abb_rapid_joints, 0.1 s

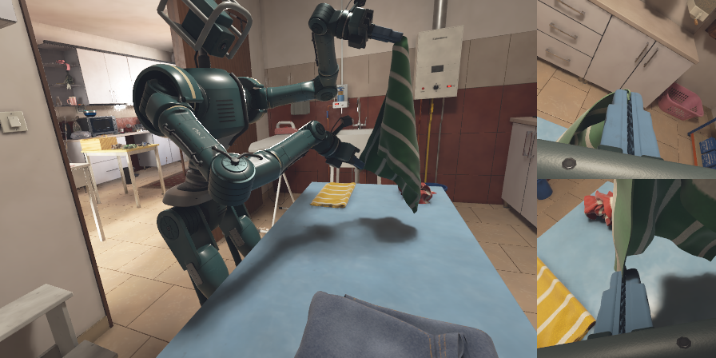R joints 54 22 -71 107 -148 51 -146, 495 89 983, 54 65 -54, 76 -64 -1, 2. L joints 93 20 -57 99 32 -97 73, 586 71 1324, 93 0 -38, 10 -96 26, 2. Torso joints 433. Base. Camera 574 -763 1172, -40 88 -25, 91 40 -8
T_ROB_R: MoveAbsJ [54.5,22.1,-71.0,106.8,-148.4,50.8,-146.5], vmax, fine, tool0;
T_ROB_R: g_MoveTo 1.9;
T_ROB_L: MoveAbsJ [93.1,19.5,-56.5,99.5,31.8,-96.9,73.0], vmax, fine, tool0;
T_ROB_L: g_MoveTo 2.2;
Set_torso [432.7];
Set_base [0.0,0.0,0.0];

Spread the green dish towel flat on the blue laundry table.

T_ROB_R: MoveAbsJ [54.6,22.1,-70.4,112.9,-150.8,61.9,-140.2], vmax, fine, tool0;
T_ROB_R: g_MoveTo 0.2;
T_ROB_L: MoveAbsJ [92.8,16.3,-54.0,95.5,32.5,-98.3,77.7], vmax, fine, tool0;
T_ROB_L: g_MoveTo 0.0;
Set_base [-0.1,0.2,0.0];
